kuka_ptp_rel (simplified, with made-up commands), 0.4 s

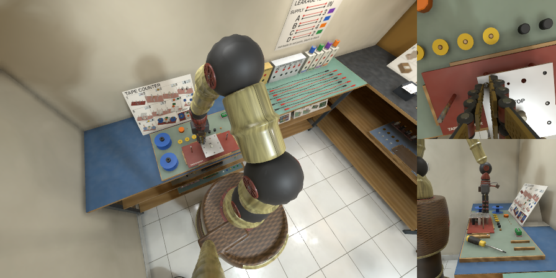R joints 2 5 41 109 0 25 -166, 457 -15 899, 0 0 -100, -26 -97 0, 8. Torso joints 254. Camera 35 160 1728, 43 -23 -87, -47 -88 0

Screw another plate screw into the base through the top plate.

PTP_REL {A1 -0.34, A2 0.18, A3 0.04, A4 -0.29, A5 -0.24, A6 0.07, A7 19.39}
GRIP(5.3)
